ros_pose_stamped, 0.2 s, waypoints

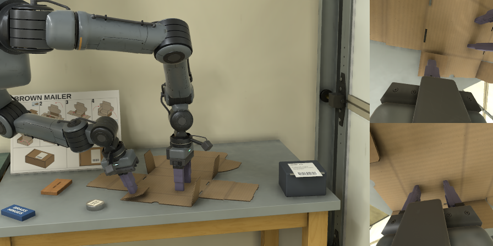R 514 -220 835, 0 0 -100, 87 49 0, 60. L 361 -162 847, 38 -5 -92, 47 -85 24, 0. Base. Camera -609 -1456 1471, 65 71 -26, 73 -68 -3
right_pose: {position: {x: 0.5139, y: -0.2201, z: 0.8348}, orientation: {x: 0.503, y: 0.864, z: 0.000, w: 0.002}}
right_gripper: {position: 0.0600}
left_pose: {position: {x: 0.3605, y: -0.1622, z: 0.8468}, orientation: {x: 0.945, y: 0.263, z: 0.180, w: 0.077}}
left_gripper: {position: 0.0000}
base: {forward: 0.0000, left: 0.0000, turn_left: 0.000}

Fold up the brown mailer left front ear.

right_pose: {position: {x: 0.5079, y: -0.2189, z: 0.8238}, orientation: {x: 0.505, y: 0.863, z: 0.000, w: 0.001}}
left_pose: {position: {x: 0.3572, y: -0.1595, z: 0.8654}, orientation: {x: 0.945, y: 0.262, z: 0.179, w: 0.077}}
left_gripper: {position: 0.0005}
base: {forward: 0.0001, left: 0.0000, turn_left: 0.000}
